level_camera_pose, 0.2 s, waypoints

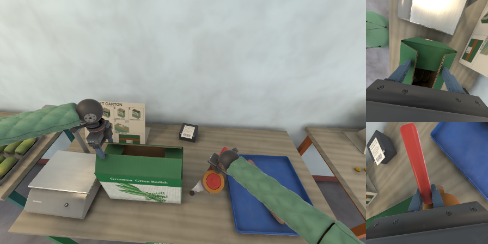R 185 758 486, -9 89 45, 83 32 -46, 22. L -327 588 463, 0 100 0, 6 0 100, 80. Base. Camera 915, 2 68 74, 100 -2 0
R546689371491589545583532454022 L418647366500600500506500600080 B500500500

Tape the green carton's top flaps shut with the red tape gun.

R553682369490575565576548456000 L418650366500600500506500600080
